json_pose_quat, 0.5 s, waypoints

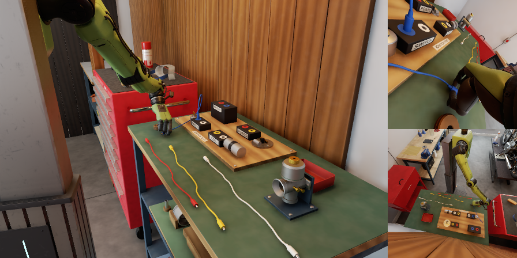R 430 -385 -5, -3 11 -99, -96 -29 0, 0, tips 18 37 104, 19 59 106, 6 44 64, -10 43 56. Base. Camera -797 -338 518, 92 -13 -38, -16 -99 -3
{"arm": {"position": [0.430, -0.385, -0.005], "rotation": [0.034, -0.802, 0.594, 0.046], "gripper": 0.000, "thumb": [0.018, 0.037, 0.104], "index": [0.019, 0.059, 0.106], "middle": [0.006, 0.044, 0.064], "ring": [-0.010, 0.043, 0.056]}, "base": [0.000, 0.000, 0.000]}

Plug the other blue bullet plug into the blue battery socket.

{"arm": {"position": [0.430, -0.386, 0.026], "rotation": [0.041, -0.811, 0.576, 0.099], "thumb": [0.019, 0.040, 0.104], "index": [0.019, 0.054, 0.105], "middle": [0.006, 0.046, 0.062], "ring": [-0.010, 0.042, 0.056]}}
